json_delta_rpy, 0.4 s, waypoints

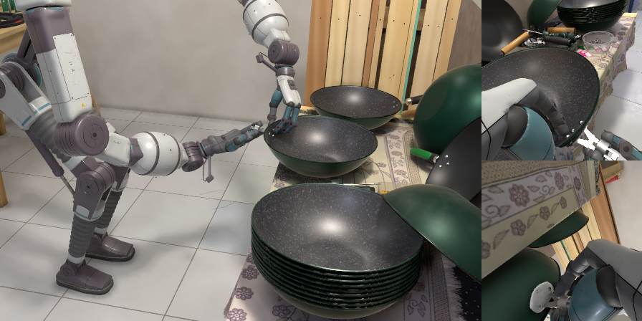R 619 92 632, 79 -24 57, 33 94 -6, 17, tips 21 39 153, 30 75 154, 6 77 154. L 679 119 648, -32 -20 -93, -76 63 12, 18, tips 22 -39 153, 30 -78 155, 6 -78 154. Base. Camera 923 -1478 1347, -20 87 -46, 97 23 2

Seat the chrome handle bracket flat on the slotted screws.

{"right": {"position": {"x": 0.0, "y": 0.0, "z": 0.1}, "grip": 0.02, "thumb": {"thumb_x": 0.3, "thumb_y": 15.4, "thumb_z": -4.3}, "index": {"index_x": -0.3, "index_y": -6.7, "index_z": -2.3}, "middle": {"middle_x": 1.3, "middle_y": -9.4, "middle_z": -3.6}}, "left": {"position": {"x": 1.6, "y": 2.5, "z": -0.9}, "rotation": {"roll": -0.1, "pitch": -0.1, "yaw": 0.3}, "thumb": {"thumb_x": 0.2, "thumb_y": 0.0, "thumb_z": 0.0}, "index": {"index_x": 0.0, "index_y": -0.4, "index_z": -0.1}, "middle": {"middle_x": 0.0, "middle_y": -0.3, "middle_z": 0.1}}, "base": {"forward": 0.7, "left": -0.4, "turn_left": 0.0}}
